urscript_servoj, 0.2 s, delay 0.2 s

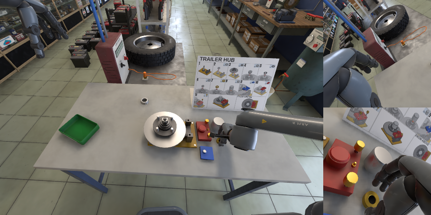R joints 40 91 -69 126 -147 58 -85, 432 -304 890, -1 1 -100, 91 -41 -1, 41, tips 17 18 123, 26 75 125, 6 76 125, -13 40 66. L joints 50 82 -10 120 81 -97 45, 529 296 1316, 0 0 -100, -100 0 0, 96, tips 17 13 122, 29 -106 123, 6 -107 125, -18 -107 121. Torso joints 729. Head -2 49. Camera 128 -3 1481, 66 -2 -75, -4 -100 0
servoj([0.7057, 1.5880, -1.2073, 2.2026, -2.5689, 1.0206, -1.4899]) # right
rq_move(145) # right
set_thumb([0.017, 0.018, 0.123]) # right
set_index([0.026, 0.075, 0.125]) # right
set_middle([0.006, 0.076, 0.125]) # right
set_ring([-0.013, 0.040, 0.066]) # right
servoj([0.8671, 1.4239, -0.1692, 2.0900, 1.4102, -1.6950, 0.7784]) # left
rq_move(0) # left
set_thumb([0.017, 0.013, 0.122]) # left
set_index([0.029, -0.106, 0.123]) # left
set_middle([0.006, -0.107, 0.125]) # left
set_ring([-0.018, -0.107, 0.121]) # left
set_torso([0.729])
set_head([-0.0375, 0.8509])

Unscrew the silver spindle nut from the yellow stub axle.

servoj([0.7682, 1.6743, -1.1492, 2.2786, -2.4285, 1.0860, -1.5127]) # right
rq_move(160) # right
set_thumb([0.017, 0.022, 0.123]) # right
set_index([0.026, 0.073, 0.125]) # right
set_middle([0.006, 0.074, 0.125]) # right
set_ring([-0.013, 0.041, 0.067]) # right
servoj([0.8650, 1.4249, -0.1670, 2.0901, 1.4111, -1.6943, 0.7777]) # left
